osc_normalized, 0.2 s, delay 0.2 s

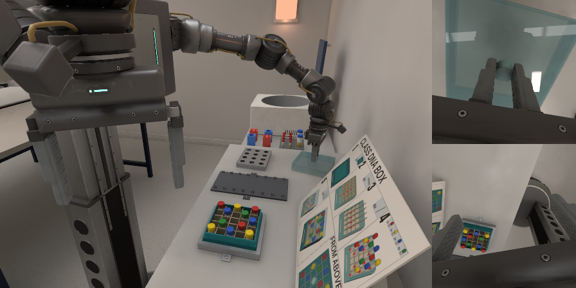R 380 -400 1240, 0 0 -100, -84 -55 0, 110. L 597 447 905, 0 0 -100, -21 -98 0, 21. Base. Camera 567 -594 1391, -33 86 -39, 94 35 -3

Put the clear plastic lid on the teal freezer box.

[0.000, 0.000, 0.000, 0.000, 0.000, 0.000, -1.00, -0.009, -0.025, 0.209, 0.000, 0.000, 0.000, 1.00, 0.000, 0.000, 0.000]
